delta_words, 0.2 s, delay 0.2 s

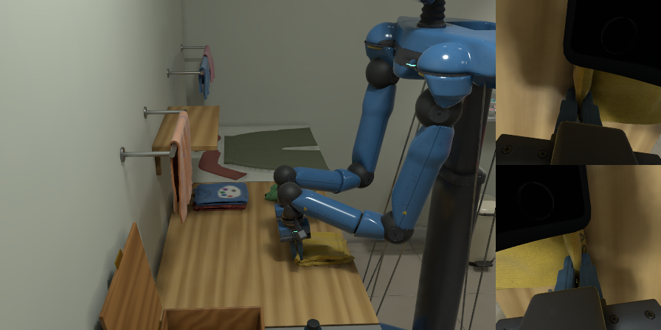R 146 879 1493, 14 99 -5, -99 14 -4, 10. L 150 879 1379, 14 99 6, 99 -14 3, 9. Base. Camera 901, 0 38 92, 100 1 0

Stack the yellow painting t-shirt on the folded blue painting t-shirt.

R right 3 down 2 tipaway 0 close 5 L right 3 down 1 tipaway 0 close 5 B500500500
